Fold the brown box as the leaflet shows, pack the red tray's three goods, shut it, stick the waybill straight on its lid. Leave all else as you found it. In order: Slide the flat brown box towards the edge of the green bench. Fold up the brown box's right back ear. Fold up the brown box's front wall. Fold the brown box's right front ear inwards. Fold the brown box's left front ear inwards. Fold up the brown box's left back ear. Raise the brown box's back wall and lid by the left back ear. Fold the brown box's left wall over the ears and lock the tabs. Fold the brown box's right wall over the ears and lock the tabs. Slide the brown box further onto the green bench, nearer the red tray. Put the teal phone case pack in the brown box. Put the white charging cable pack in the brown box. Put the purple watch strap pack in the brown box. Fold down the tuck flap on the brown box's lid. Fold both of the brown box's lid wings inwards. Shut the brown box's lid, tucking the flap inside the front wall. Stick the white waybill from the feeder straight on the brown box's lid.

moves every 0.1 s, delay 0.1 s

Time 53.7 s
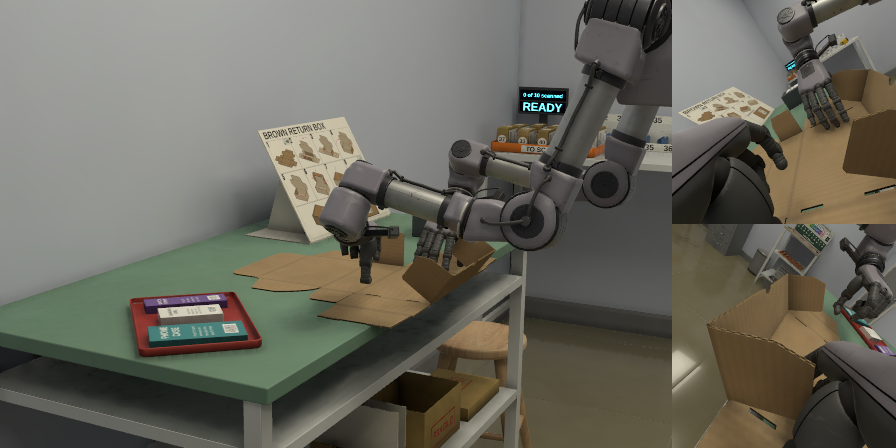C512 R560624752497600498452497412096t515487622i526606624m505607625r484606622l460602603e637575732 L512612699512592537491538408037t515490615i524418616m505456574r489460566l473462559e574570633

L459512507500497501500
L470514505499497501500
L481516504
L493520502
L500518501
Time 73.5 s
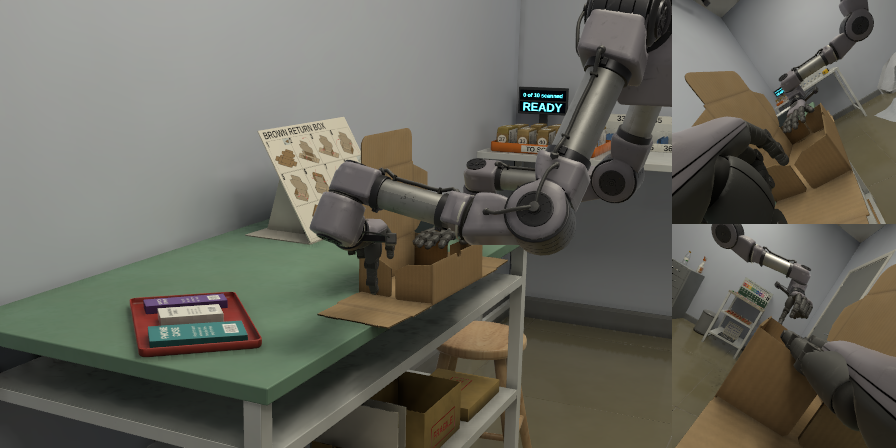C512 R562624753482588456448453429030t557604575i530643597m505654602r480644598l456621586e646574752 L520604672519589542477546414071t515505624i525399625m505438614r489460566l473463560e577566602

Rl500500501 Li501495499m500459512
Rt500500501 Lt500503499m500477500
Lm500490499
Rl500500501
Rt499500500 L501505495t500493501i499506501m500504500
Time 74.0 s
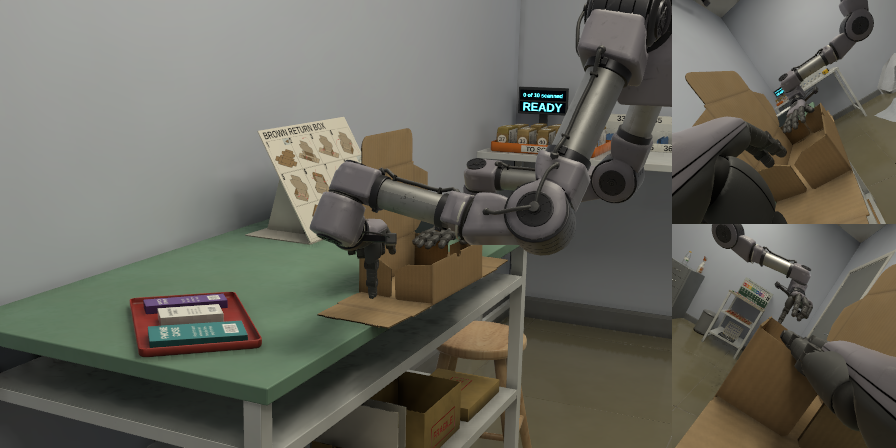C512 R562624753482588456448453428030t556604575i530643597m505654602r480644598l456622585e646574752 L521604672519589542477546414096t515512623i526395624m505394625r489460566l473463560e577566602

Rl500501500 L501517482t500490501i499509501m500508500
L501529471t500489501i499510501m500511500
Rl500499502 L502535473t500490500i499509500m500511500
Rt500500501 L503536484i499509500m500511500
Rt502499501 L505533497t500493500i500505500m500505500
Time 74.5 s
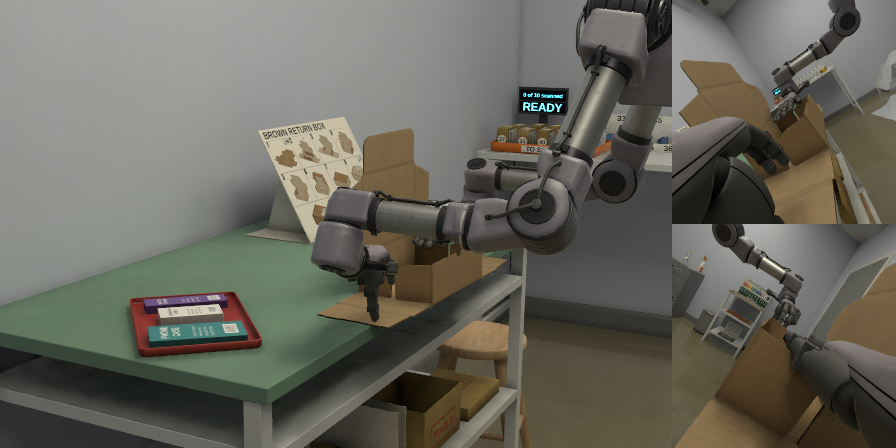C512 R562624753482588456448453428029t554605574i530643597m505654602r480644598l456623585e646574752 L521618663519589542477546414073t515497624i524409625m505409625r489460566l473463560e578566600

Rl500499500 L506527505t500495500i500505500m500505500
Rt502499500l500500499 L509516513t500491500
Rl500499500 L511505516t500499500i500501500m500501500
Rl500499502 L508496512t499500500i500501500m500502500
Rl500500501 L502489506t500502500m500501500
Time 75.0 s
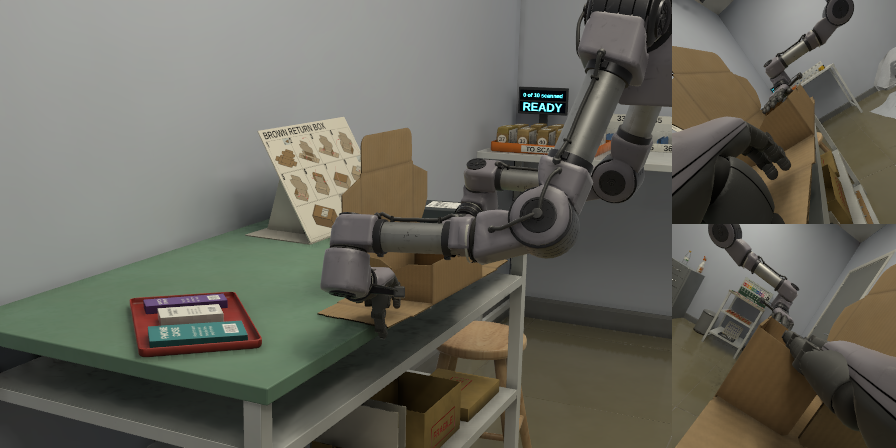C512 R562624753482588456448453429029t555604574i530643597m505654602r480644598l456623584e646574752 L525624668519589542477546414064t515492624i524414625m505413625r489460566l473463560e580569606

Rl500499501 L500479503
Rl500499502 L502471503
Rl501498502 L505463505
L507458508t500498501
Rt501499501 L511457514
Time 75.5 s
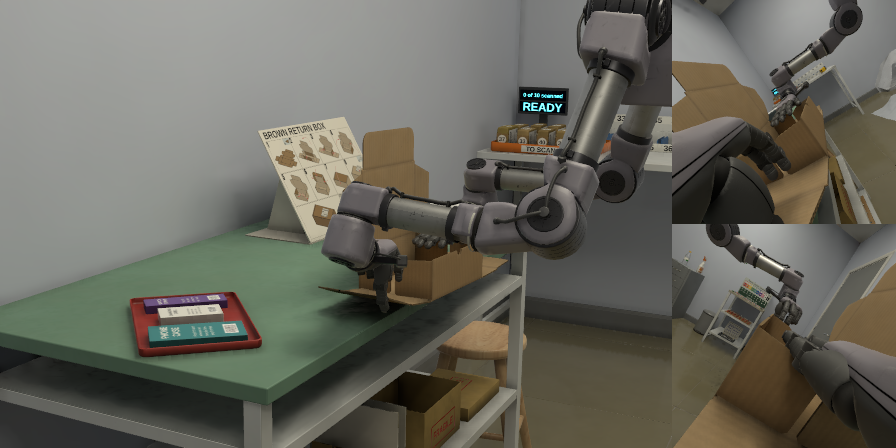C512 R562624753482588456448453429029t555604574i530643597m505654602r480644598l456622586e646574752 L525608671518589542477545414064t515494624i524414625m505414625r489460566l473463560e582567600

L514458519t500497501
Rl500499502 L517461525
L519467528t500496500
Rl500499501 L521472530
Rl500499500 L520478529
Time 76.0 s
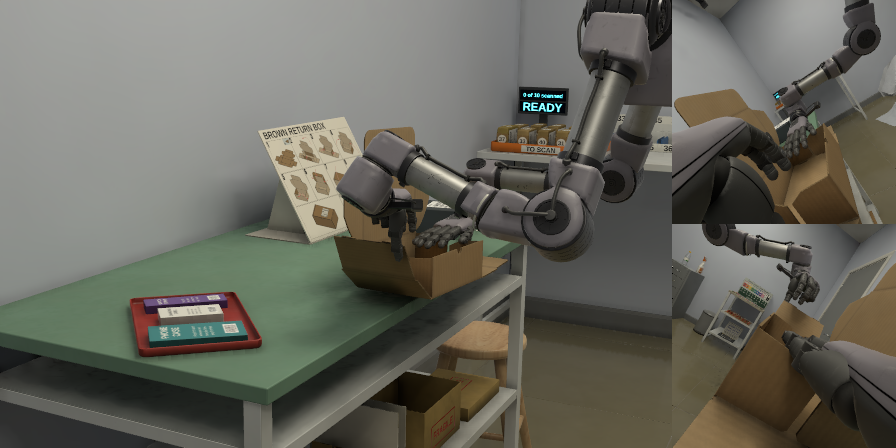C512 R562624753482588456448453429029t555604574i530643597m505654602r480644598l456622586e646574752 L533590684518589542477545414063t514492625i524414625m505414625r489460566l473463560e585570604

L518485527t501497500
Rt501499501l500500501 L514490521
Rl500501500 L509495512
Rl500499501
Rl501497503 Lt500498499
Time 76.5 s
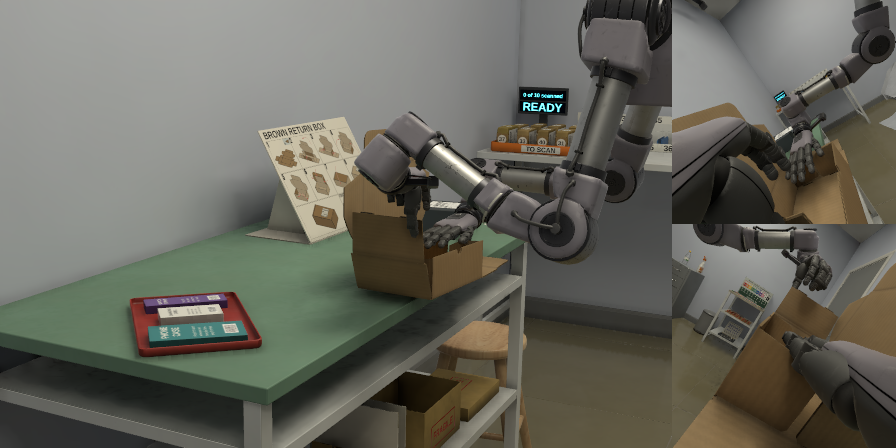C512 R562624753482588456448453428029t554604575i530643597m505654602r480644598l456622585e646574752 L539585693518589542477545414062t515491625i524414625m505414625r489460566l473463560e589574615

Rt501500500l501496504
Rl500501499
Rt502499500 Lt501499500
Rl499503496
Rl500501498 L501501500t501500500
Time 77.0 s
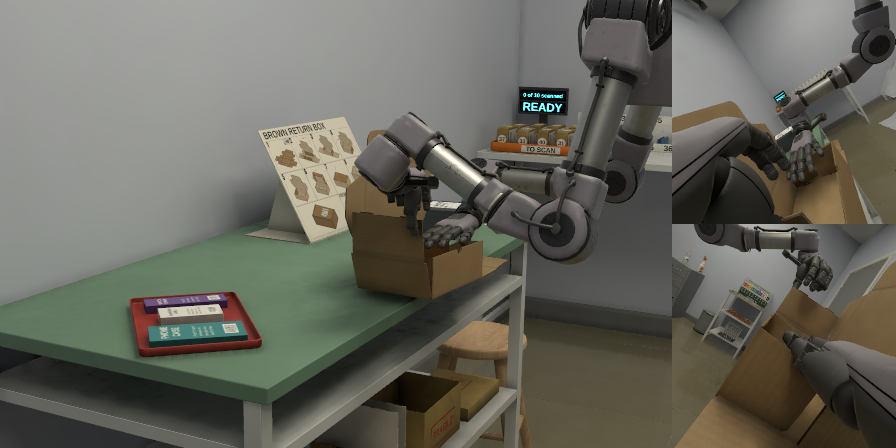C512 R562624753482588456448453428029t554604574i530643597m505654602r480644598l456622586e646574752 L539585693519589542477546414062t515491624i524414625m505414625r489460566l473463560e589574615

Rl500500498
Rt501500500l500501497
Rl500501497 Lt500499501
Rt502499500l500501496 Lt500499501
Rt502498501l500501496 L494506487
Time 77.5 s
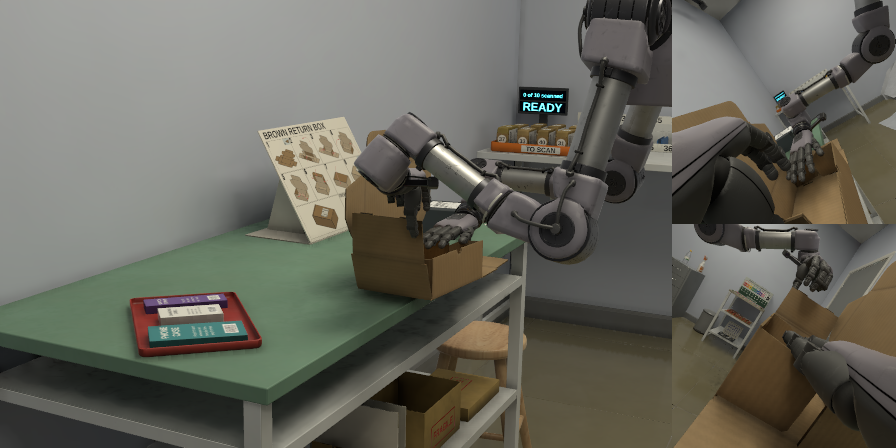C512 R562624753481588456448453428029t554605574i530643597m505654602r480644598l456622586e647574752 L539585693519589542477545414063t515492624i524414625m505414625r489460566l473463560e589574615

Rt503498501l500501496 L483515471t500499500i500501500m500501500
R504509497t502499501 L475523459500500501500t500496500i500502500m500502500
L474526460500502501500t500489499i500506500m500506499r500500498l500500498
Rt501499501l500500501 L470521464500507502500t501477497i499512499m500511498r500500497l500500497
L463510468500513504500t502464492i498519498m500518496r500500497
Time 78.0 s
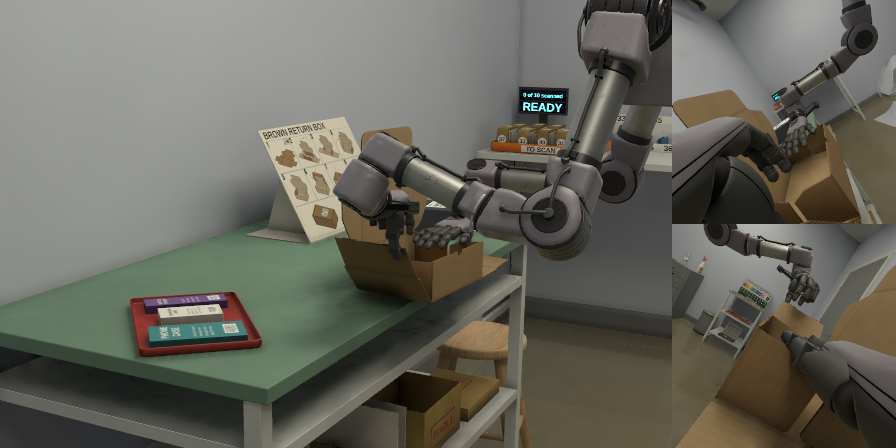C512 R562624753482588456448453429030t556604574i530643597m505654602r480644598l455624581e646574752 L527595676519589542473545415046t515481624i523421625m505420624r489460564l473462558e580567600

Rl500499502 L457505469500514505500t503467490i498520497m500519496r500500497l500500498
Rl501498503 L457508469499512504500t502474490i499518496m500518496r500500497l500500498
Rt501499500 L463516470498507503500t498520506i500495502m500496504r500500499l500500499
Rl501499503 L468523474497503502500t497525509i501491503m500492505r500500505l500500504
Rt501500500 L478534482t498525508i501490503m500490504l500500504
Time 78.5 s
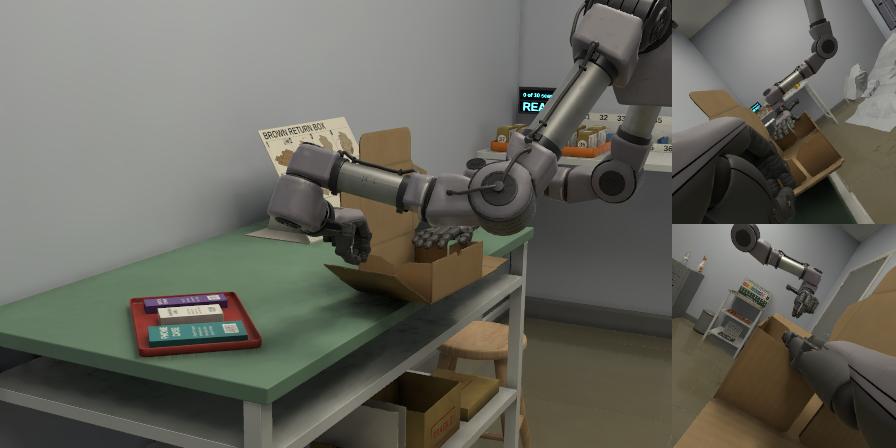C512 R562624753482588456448454428029t554604574i530643597m505654602r480644598l455623583e646574751 L507601660520591537456542421020t516467622i522433625m505433625r489460562l473463556e561558607

Rt504498500 L490544493498500501500t499507502i500499501m500499501
Rt503498500l501498502 L505538506498500501500t500504500i500498500m500498500
Rt501499501 L514519518497500501500t500499500i500502500m500502500
Rl501498502 L516505522497500502500t500502500i500498500m500498500
Rl501498502 L514500519497500502500t500501500i500499500m500499500
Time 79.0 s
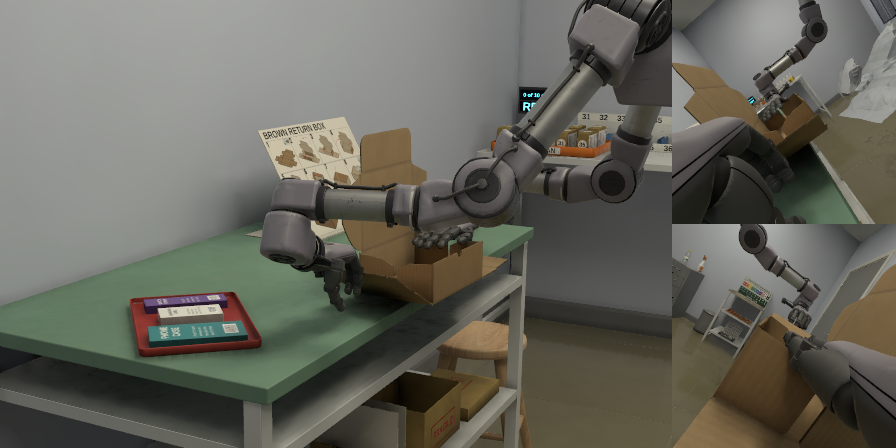C512 R562624753482588456448454428029t554604574i530643597m505654602r480644598l456622585e646574751 L507614664519592535455539420030t515476624i522431626m505431625r489460566l473462559e561561616

Rt500500501l501498502 L512493515497500502500t500504500i500496500m500495500
Rt499500500l501498502 L509484511496500502500t500501500i500500499m500498500
Rt500499500 L508477510496500502500t500503500i500497500m500495500
L509474513496500502500t500501500i500499500m500498500
Rt499500501l500500501 L512474517496500502500t500504500i500496500m500494499
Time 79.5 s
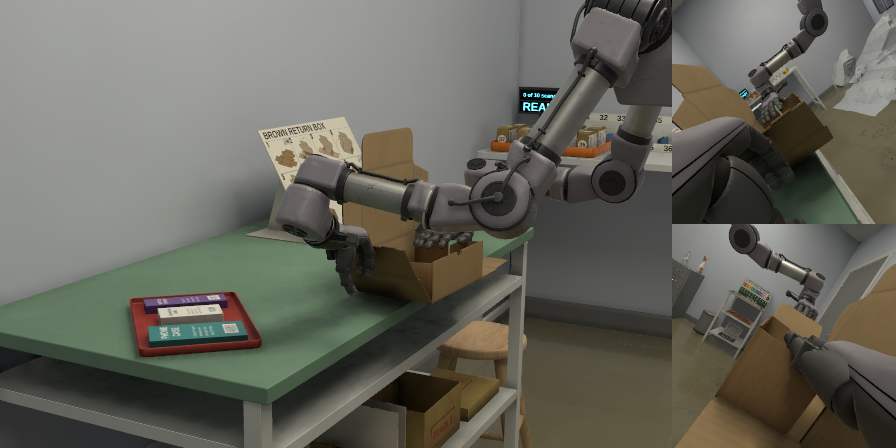C512 R562624753482588456448453429029t553604574i530643597m505654602r480644598l456620587e646574752 L511605671515595528454532417038t515479624i523427625m505426625r489460566l473462559e567565615

Rt501500501 L514475520496500502500t500501500i500499500m500497500
Rt500500501 L516477523496500502500t500504500i500496500m500494500
Rt497500500l500501500 L517481524497500501500t500501500i500499500m500497500
Rt499500500 L518486526t500504500i500496500m500494500
Rl500501499 L517491525t500507500i501493500m500492499
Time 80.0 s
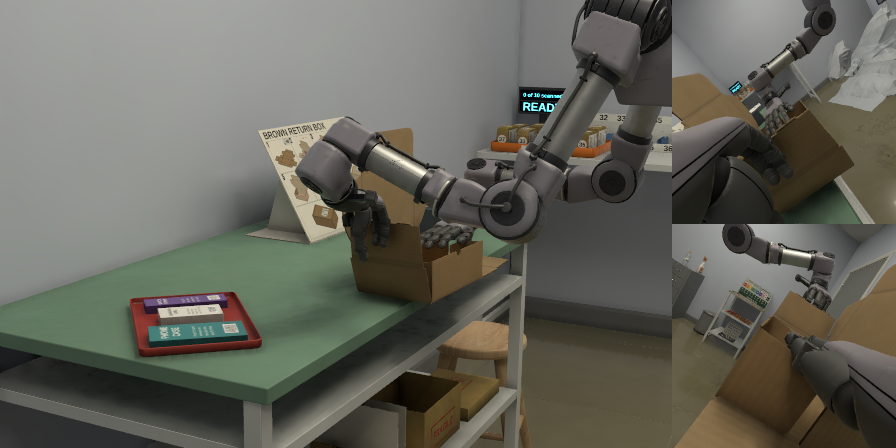C512 R562624753482588456448453428028t551605574i530643597m505654602r480644598l456622585e646574752 L519595683512597523453526415046t515483624i523424625m505420625r489460566l473462559e571568623

Rt500500501l501498502 L513495518t500510500i501490500m500488499
Rl501497504 L506498507t500511500i501489500m500486499
Rl500501499 Lt500509500i501492500m500487500
Rt500499500 Lm500491500
Rt499500500l500502497
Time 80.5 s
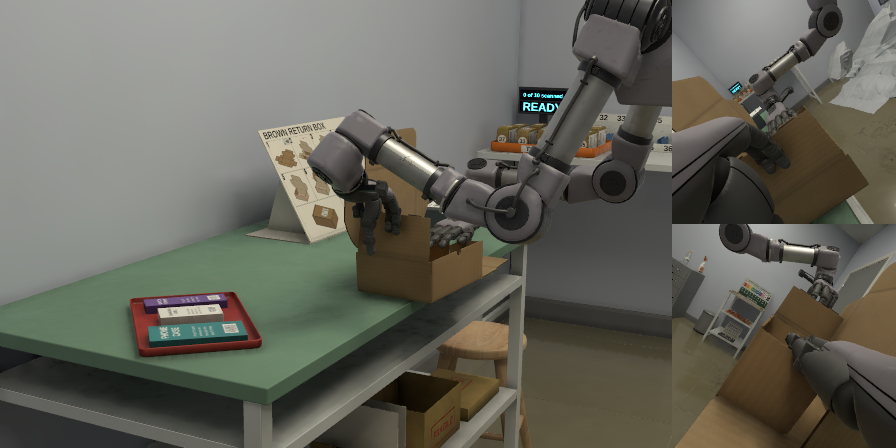C512 R562624753482588456448453428028t551605574i530643597m505654602r480644598l456622586e647574752 L522593688512597523453526415075t515496624i524410625m505403624r489460566l473462559e574570627

Rt498500500 Lm500499500
Rl501498502 Lm500501500
Rl500501498 L504501505m500502501
Rt500500501 L510502515501500499500m500503501
Rl500503495 L515505522504500498500m500503501
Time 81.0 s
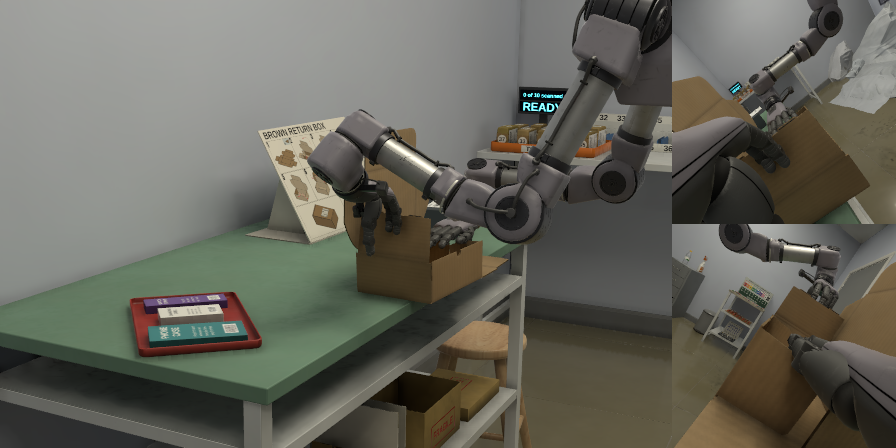C512 R562624753481588456448453428028t549606574i530643597m505654602r480644598l456621587e647574752 L523594691513596523453527416075t514497624i524410625m505405625r489460566l473462559e575570630

Rl500502496 L515509522507500496500m500503500
Rl500502496 L513514518509500495500m500502500
Rl500501496 L512518517509500494500m500501500
Rl500502495 L511520515508500495500
Rl500500497 L510522513506500497500i500497500
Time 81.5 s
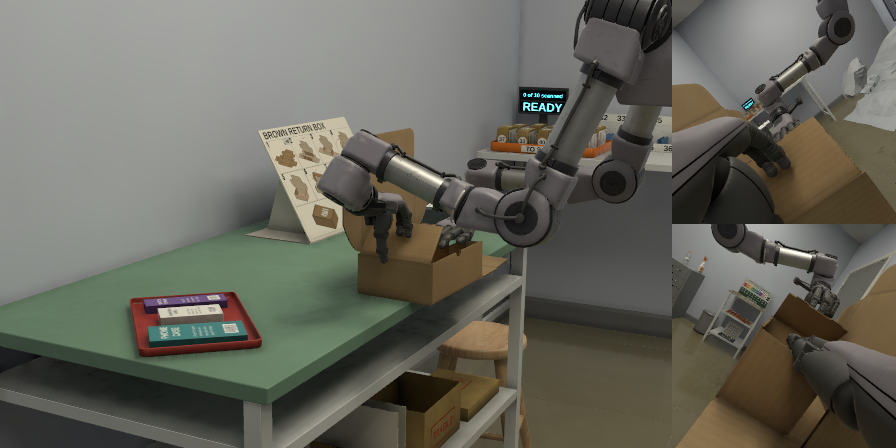C512 R562624753482588456448453428028t550606575i530643597m505654602r480644598l456622584e647574752 L529600701520591537456542421071t514497624i524412625m505410625r489460566l473462559e579572634

Rt500500499l500501497 L508522509503500502500t501499500i500500499m500501500
Rl500501499 L506520505501499509500t501493500i500505500m500503500r500500499l500500499
L504516502499499515500t501481499i499510500m500508499r500500497l500500498
Rt500500501l500500502 L504514501498498517500t502466495i499518499m500517497l500500497
R504506499t499500501 L503513500498498517500t502467494i498521499m500519497r500500497
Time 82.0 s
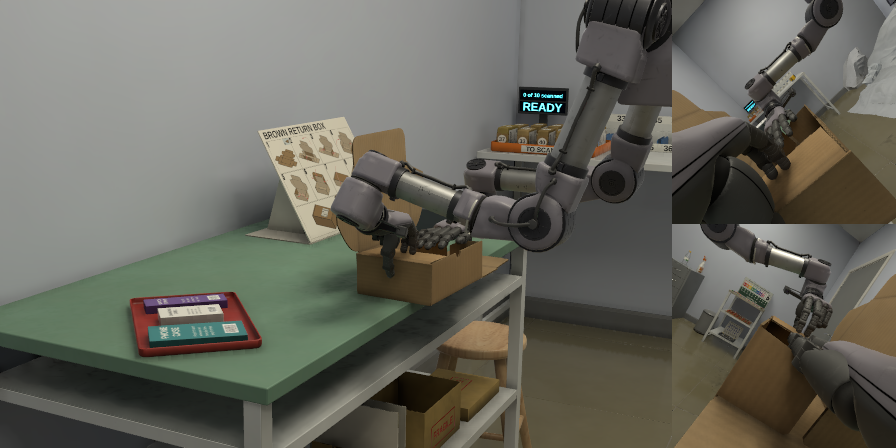C512 R562625753482588456448453429028t550606573i530643597m505654602r480644598l455625581e646574752 L531609704505592539451536421046t516479623i524416625m505419624r489460564l473462557e587575637

R503502499l501498503 L502512498497497517500t499511501i500501500m500498501r500500502l500500502
R502500499500500501500t498500501l501497504 L502511498497497517500t499515502i500498500m500495503r500500503
R502500501 L503510499497496518500t499520502m500493502
R501501500500500500500l501497503 L501508496497496519500t500502500i500505500m500503500
Rl501499501 L500507494496495518500t500496500i499506500m500504500
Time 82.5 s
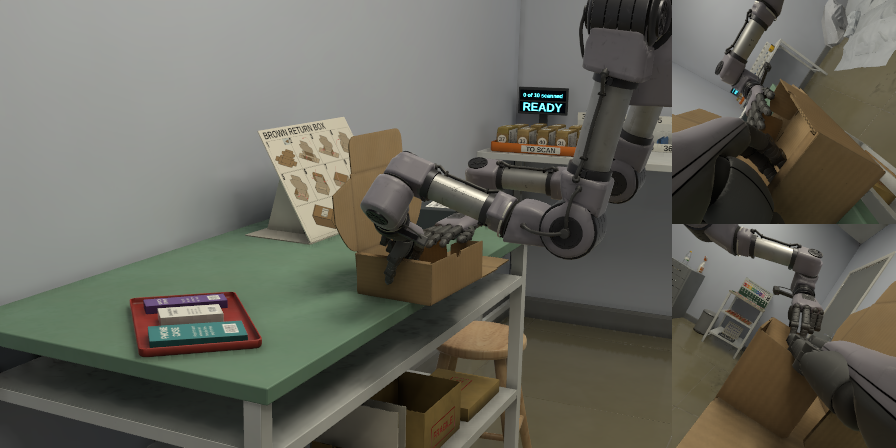C512 R563624753482588456448453428028t550605575i530643597m505654602r480644598l456621585e647575752 L531613703475591534447517417053t515488624i524419625m505420625r489460566l473462559e601578640

L499506496497496514500i499507500
Rl500501499 L499503498
Li500505500
Rl500501500
Rt499501499l500500501
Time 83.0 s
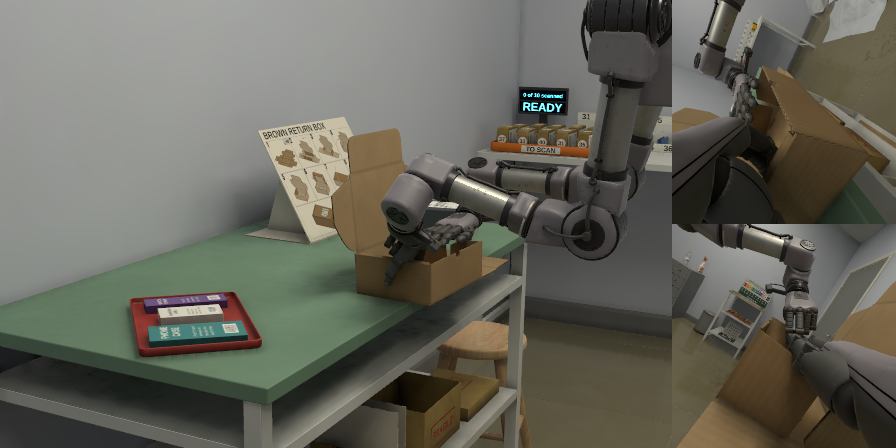C512 R562624753482588456448453428028t550605575i530643597m505654602r480644598l456622585e647574752 L530615702463588531449508415044t515483624i523424625m505424625r489460566l473462559e608578642

Rl500500501 Lt500499500i500502500m500503500
Lt500495500i500501500m500505500
Li500500499m500505500
Rt501500500 Lt500495500i500500499m500505500
Lt500496500i500501500m500500499
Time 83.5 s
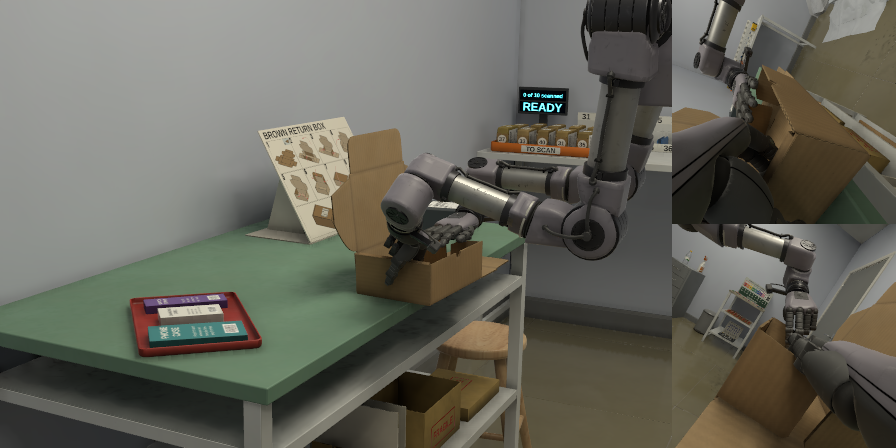C512 R562624753482588456448453428027t549606574i530643597m505654602r480644598l456622585e647574752 L530615702463588531449508415038t515478624i523423625m505427626r489460566l473462559e608578642

Rt502499501 Lt500496500i500499501
Rt504498501 Lt500496500
Rt505498500 Lt500496500
Lt500496500m500500501
Rt503499500 Lt500496500m500500501
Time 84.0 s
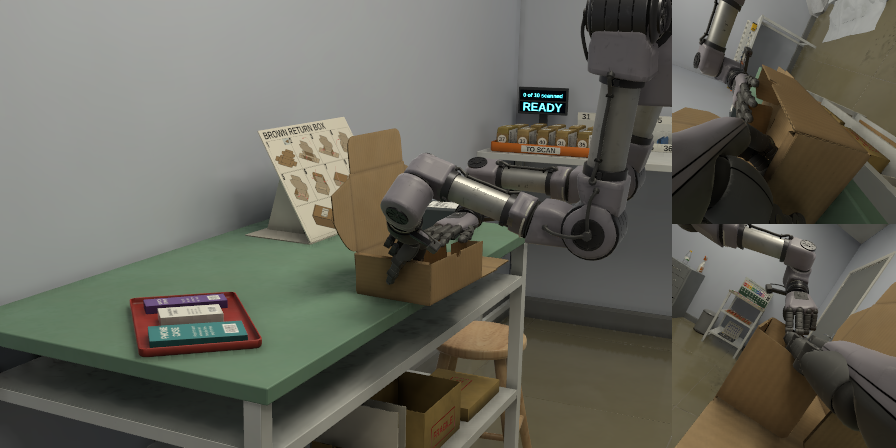C512 R562624753482588456448453428029t554604574i530643597m505654602r480644598l456622585e647574752 L530615702463588531449508415034t515472624i523421626m505426625r489460566l473462559e608578642

Lt500496500m500501500
Lt500497500m500500499
Rt502499500 Lt500497500
Lt500497500
Lt500497500
Rt501500500 Lt500497500
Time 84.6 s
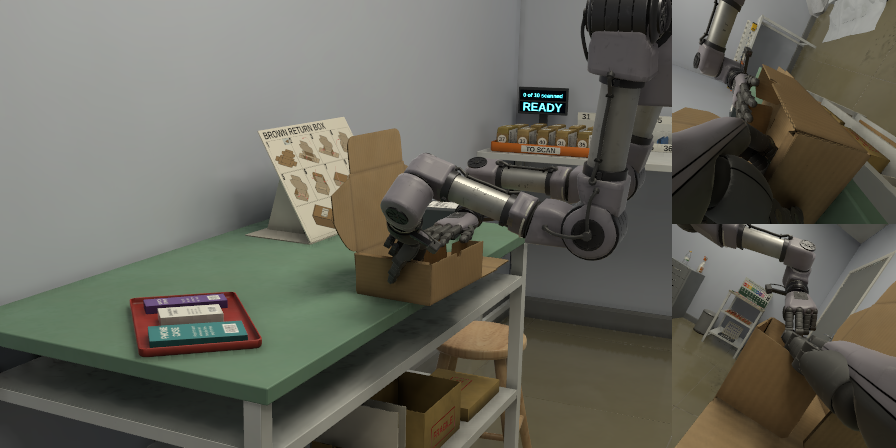C512 R562624753482588456448453428030t556604574i530643597m505654602r480644598l456622585e647574752 L530615702463588531449508414029t515467624i523421626m505425625r489460566l473462559e608578642

Lt500499500
Lt501485494i499510498m500508498r500500499l500500499
Lt504470485i499519496m500516495r500500497l500500497
Lt506461477i498524494m500520492
Lt505468482i499517496m500516494r500500497
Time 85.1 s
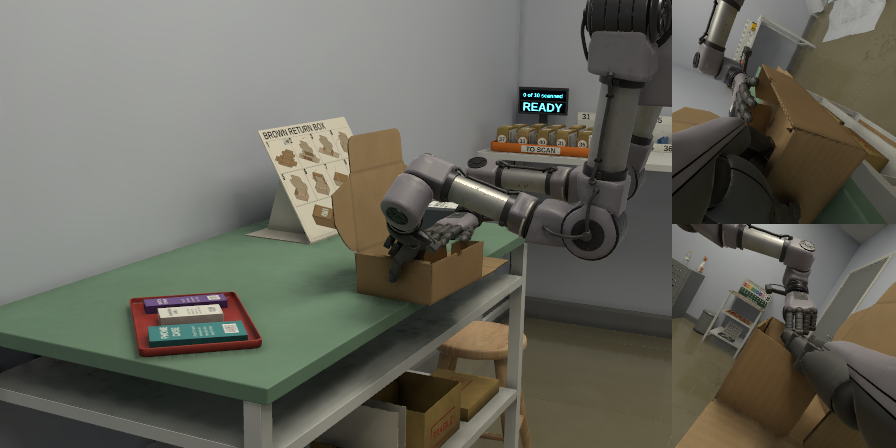C512 R562624753482588456448453428030t557604574i530643597m505654602r480644598l456622585e647574752 L530615702463588530449508414009t515456621i522432624m505432623r489460564l473462557e608578642

L501500501500500500500t505471483i499514496m500515494r500500497l500500498
Lt505470483m500515494r500500497l500500498
Lt505469482i499514496m500516494r500500497l500500498
Li499515496m500517494r500500497l500499498
Li499515495m500517493r500499497l500499498
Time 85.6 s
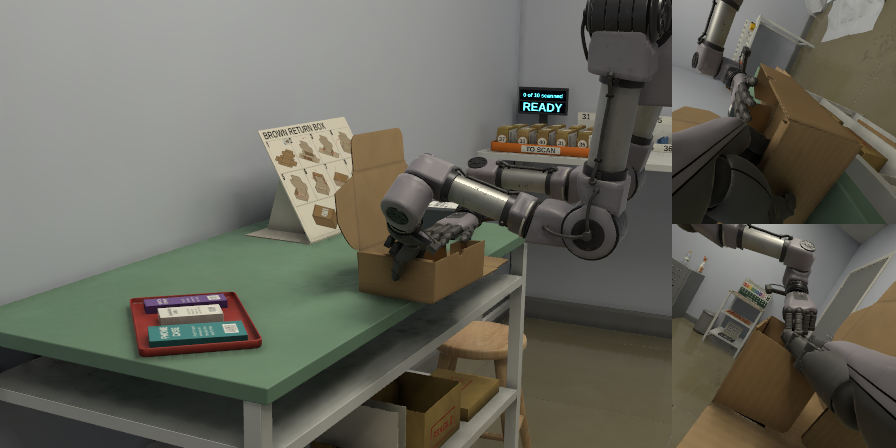C512 R562624753482588456448453428030t557604574i530643597m505654602r480644598l456622585e647574752 L530615702463588530449508415005t515454621i522434624m505434623r488459560l473462554e608578642

Rt499500501 L499500500503500498500
L498500498509500495500t506469482m500517492r500499497l500499498
L496500494513500492500
Rt499500500 L495500492515500491500
Rt501500500 L495500492514499491500i499516495m500520491r500499499l500499499
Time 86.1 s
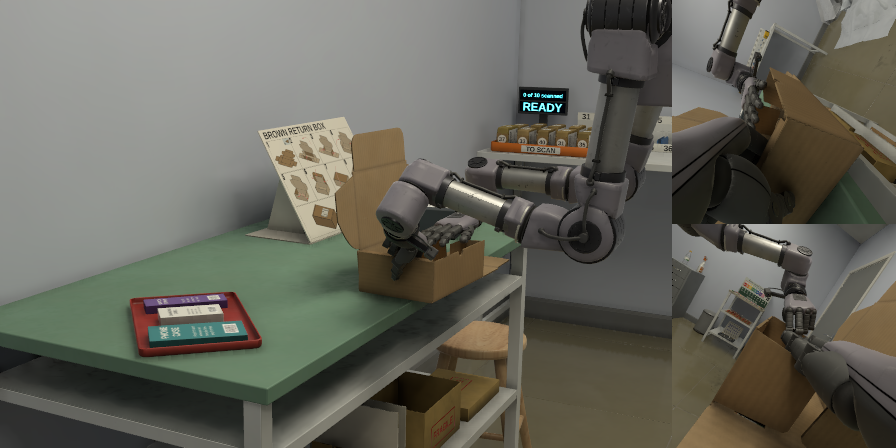C512 R562624753482588456448453428030t556604575i530643597m505654602r480644598l456622585e647574752 L529615701470586541449522417003t514452621i522435624m505433624r488458556l472461552e602578631

Rt500500499 L495501492512499492500t506472483m500522490
Rt501500500 L497501494510500494500
L498500496507500496500
L499499498t507474485i499514495m500521489
Lt507477488i499511496m500519490
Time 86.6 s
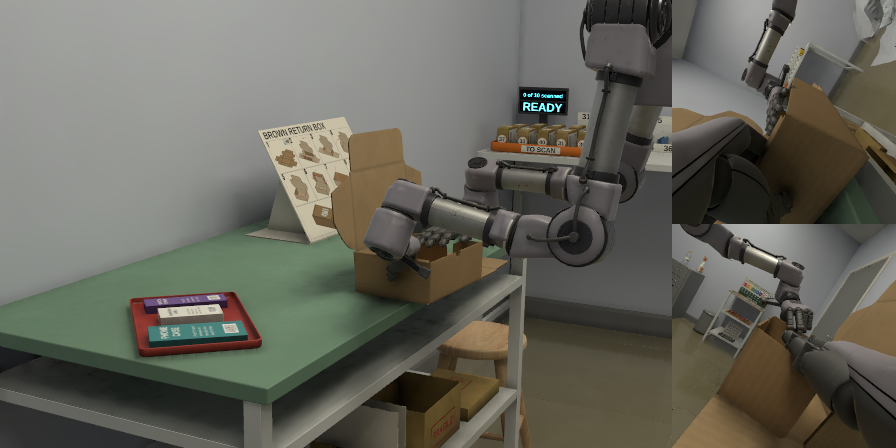C512 R562624753482588456448453428030t556604574i530643597m505654602r480644598l456622585e647574752 L528615699477581554454540421003t513452621i522436624m505433625r488457556l472460551e598577623

Rt500500499 Lt507482492i500508498m500517492
Rt500500499 L500499499t507480490i499509497m500518491
Rt499500500l500500499 Lt507475487i499511496m500520490
Lt508472483i499514495m500522488
Rt501499501 Lt508470482m500523488
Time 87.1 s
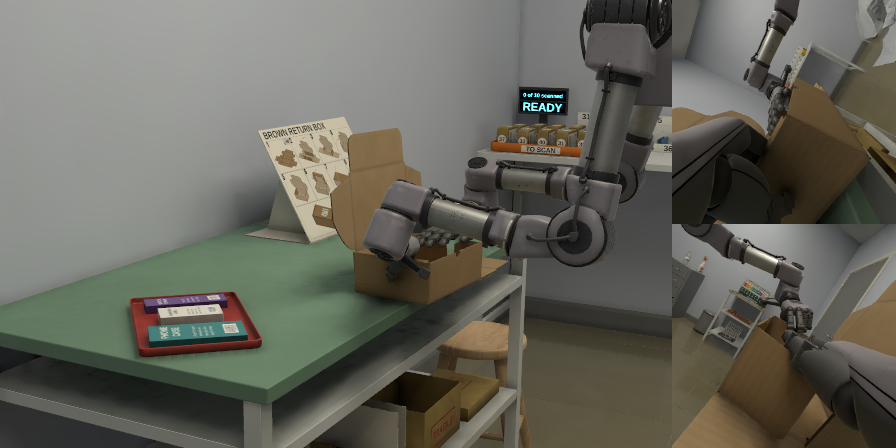C512 R562624753482588456448453428029t556604574i530643597m505654602r480644598l456622585e647574752 L528615699477581554453540421004t513453621i522436624m505433625r488457556l472460551e597577622

Rl501499501 Li499514495
Rl501500501 L500499500
Rt501500500 L500498501
Rt501500500l501500501
Rt499501500l501500500
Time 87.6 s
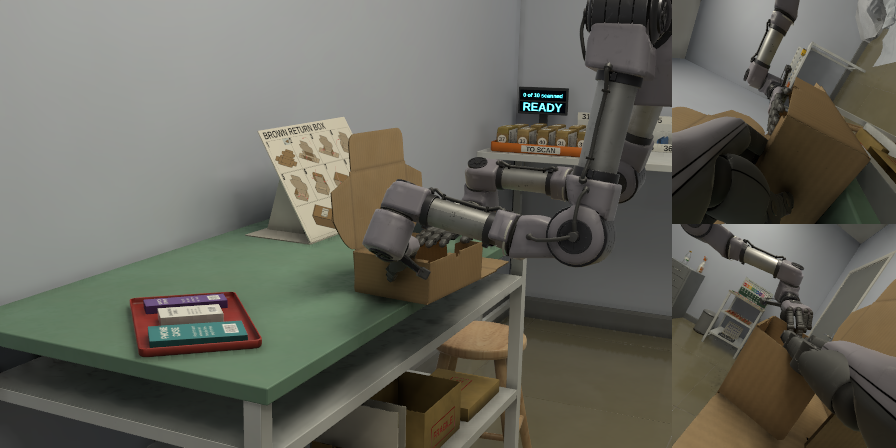C512 R562624753482588456448453428030t557603574i530643597m505654602r480644598l456622585e647574752 L528615699477581554453540421003t513453621i522436624m505433625r488457556l472460551e597577623

Rt498501500 L500499500
Rt497501500 Lt509471483m500523487
Rl501500501
Rt499500500 L501500500500501501500
Rt499500500l501500501 L503503501494501504500
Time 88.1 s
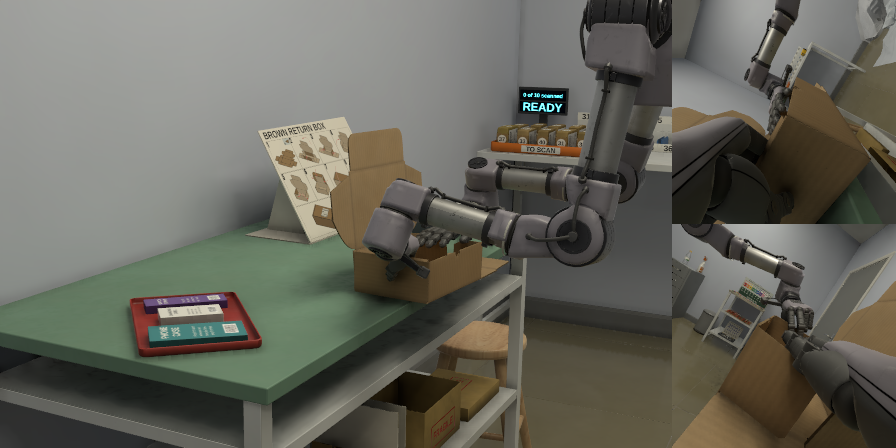C512 R562624753482588456448453428029t555604574i530643597m505654602r480644598l456622585e647574752 L527615699477581554453539421003t513453621i522436624m505433625r488457556l472460551e598577623

Rl501500500 L505505502489501507500
Rt498501500l500501499 L506506503487501508500
Rt500500501 L505506503487501509500
L505508502487500508500
Rl501499501 L506511501489499506500
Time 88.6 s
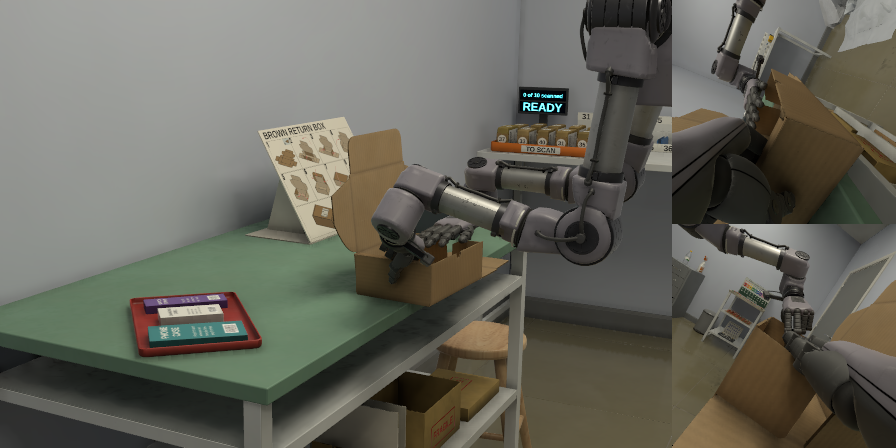C512 R562624753481588456448453428029t555604575i530643597m505654602r480644598l455624584e647574752 L528616699466587536448515416003t515453622i522435624m505435624r488457555l472460551e604578635

Rt501500500 L506514499493500503500t506468479i499516495m500517493
L506517497496500501500
Rt501500500l501499501 L506519496
Rt499501500l501499501 L506520496
Rl501499501
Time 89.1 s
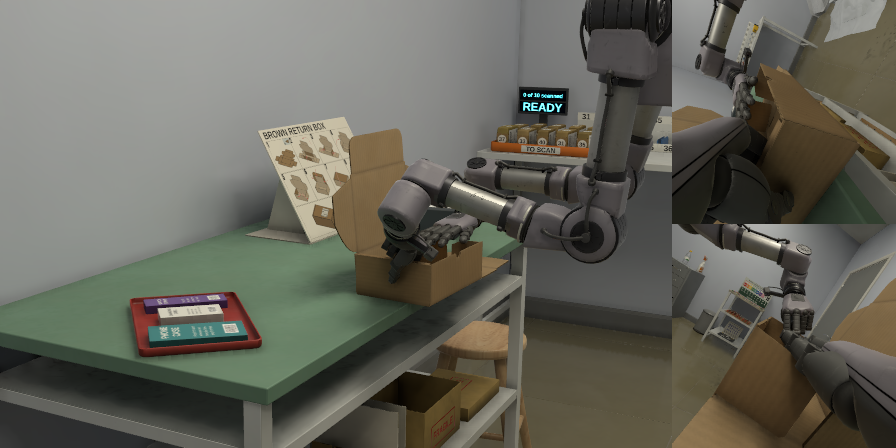C512 R562624753481588456448453428030t557603574i530643597m505654602r480644598l456622586e647574752 L528616699463587533448510415003t514452621i522434624m505434624r488457555l472460551e607578637

Rt500500499
Rt499500500
Rt498501500l501500501
Rt498501501l501500501
R506498501l501500500 L506519497
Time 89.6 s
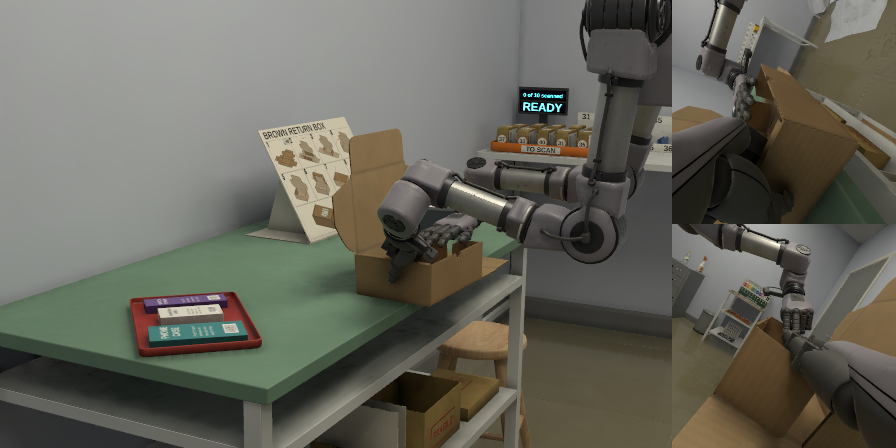C512 R562624753481588456448453428029t556604574i530643597m505654602r480644598l456622586e647574752 L528616699463587533448510415003t514452621i522434624m505434624r488457555l472460551e607578637

R510484506500502499500l500500499 L505515497497501499500
R516470514500503500500t499500500 L504512498497501498500
R526470526501505500500t501500500l500501499
R534479535501507500500
R538483540501509500500
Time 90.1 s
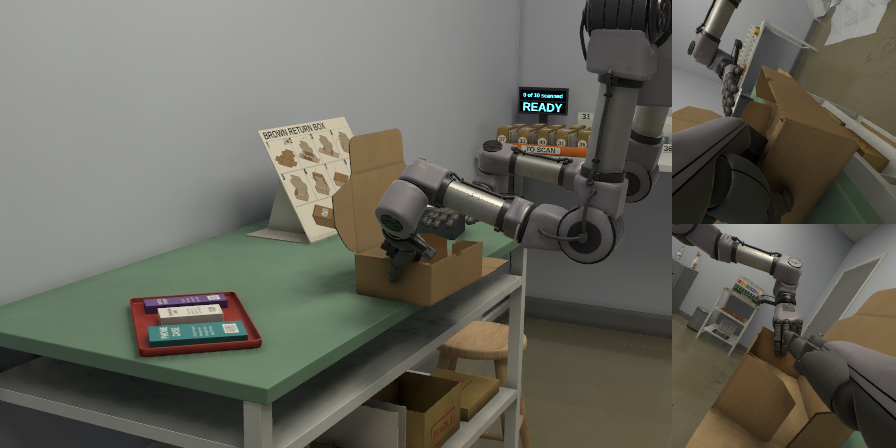C512 R570613763478589459443454431029t555604574i530643597m505654602r480644598l456622585e661573760 L528616699464587533448511415003t514452621i522434624m505433624r488457555l472460551e605578637

R538484541501509501500
R538484540501509501500
R536485538501508501500
R522492522501505500500
R508498508500502500500 L504512498498500499500
